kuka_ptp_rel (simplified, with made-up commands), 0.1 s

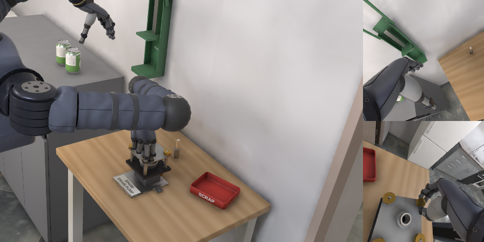R joints 85 26 -103 97 89 -113 -173, 452 -172 134, -1 1 -100, -41 -91 0, 15, tips 12 32 123, 24 64 125, 6 61 125, -10 43 56, -22 42 51. L joints 100 51 -69 122 76 -98 67, 479 179 403, 0 0 -100, -100 0 0, 96, tips 15 12 123, 21 -106 124, 4 -106 125, -13 -107 122, -28 -104 102. Torso joints 787. Camera -302 -1082 958, 61 62 -50, 76 -64 12

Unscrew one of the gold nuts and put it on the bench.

R: PTP_REL {A1 -0.45, A2 0.24, A3 0.49, A4 0.14, A5 -0.75, A6 -0.16, A7 -0.02}
R: GRIP(0.5)
R: SET_thumb({thumb_x 1.5, thumb_y -1.1, thumb_z 0.4})
R: SET_index({index_x -0.4, index_y -1.8, index_z -0.5})
L: PTP_REL {A1 0.01, A2 -0.31, A3 -0.11, A4 -0.11, A5 -0.11, A6 -0.08, A7 0.14}
